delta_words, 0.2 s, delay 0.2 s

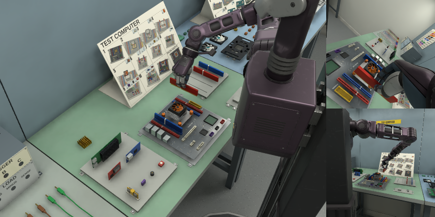R 86 917 1022, 1 100 0, -60 0 -80, 3, tips 13 31 104, 20 46 105, 6 46 105, -8 34 48, -18 34 44. Base. Camera 1043, 0 72 70, 100 0 0

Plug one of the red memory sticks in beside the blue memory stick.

R left 56 down 11 near 103 tipaway 0 close 3t501510496i499495498m499494497r500501499l500501499 B500500500
